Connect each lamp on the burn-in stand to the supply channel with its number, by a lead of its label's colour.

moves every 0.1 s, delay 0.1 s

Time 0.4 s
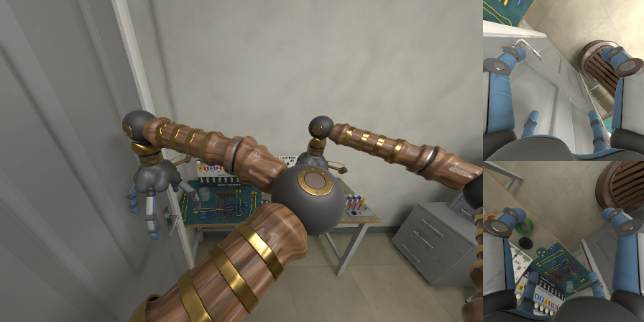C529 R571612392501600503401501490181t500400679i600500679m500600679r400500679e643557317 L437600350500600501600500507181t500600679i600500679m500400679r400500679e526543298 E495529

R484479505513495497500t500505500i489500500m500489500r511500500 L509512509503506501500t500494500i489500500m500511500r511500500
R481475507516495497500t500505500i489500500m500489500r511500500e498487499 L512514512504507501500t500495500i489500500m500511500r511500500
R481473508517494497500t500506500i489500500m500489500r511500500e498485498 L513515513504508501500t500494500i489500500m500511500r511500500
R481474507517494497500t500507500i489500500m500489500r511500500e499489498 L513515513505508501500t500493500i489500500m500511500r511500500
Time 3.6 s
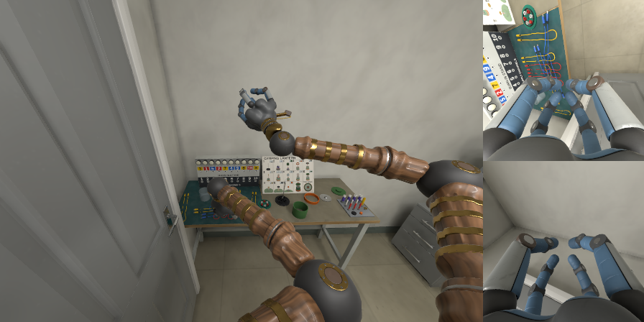C529 R506521431462459583429570502035t500472679i527500678m500527678r473500678e629558331 L485656403509588547560533427019t500519679i519500678m500481678r482500678e539587284 E495529

R489484506511496498500 L507508507503505500500e497507504
R492489504507497499500 L504505504502504500500e498503504
R496494501504498500500 L502502502
hold
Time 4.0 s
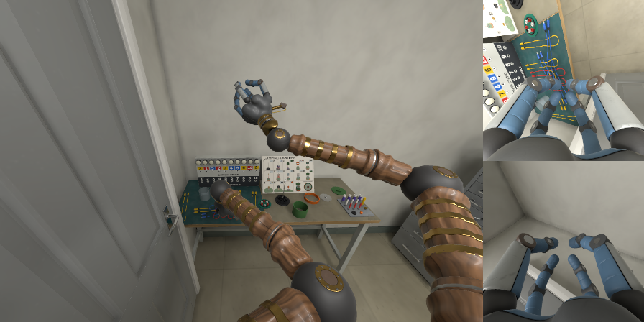C529 R502514433457449574430571508035t500472679i528500679m500527678r473500678e625564335 L488659406511586549554536424019t500520679i519500679m500481679r481500678e538590284 E495529

R499498498
hold
hold
R498499499
hold
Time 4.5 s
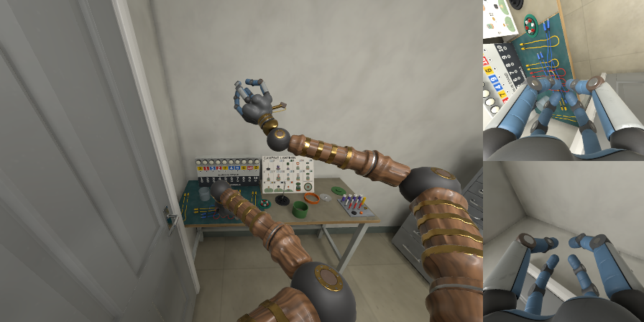C529 R502514433457448573430571508035t500472679i528500679m500527678r473500678e624566335 L488660406511586549554536424019t500520679i519500679m500481679r481500678e538590284 E495529

R497498497 L498499498
hold
hold
hold
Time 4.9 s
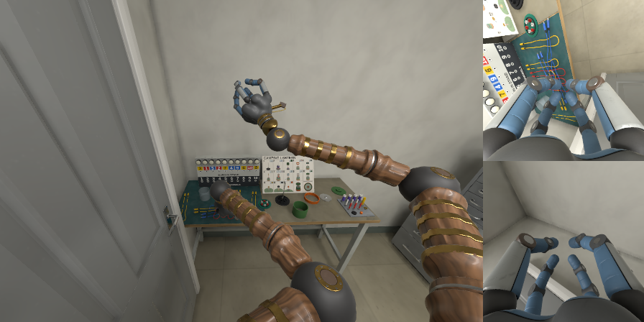C529 R502513433457448574430571508035t500472679i528500679m500527678r473500678e624565335 L488659406511586549554536424019t500520679i519500679m500481679r481500678e538590284 E495529

Le497509502
Le495525499
Le492536498
Le490539497
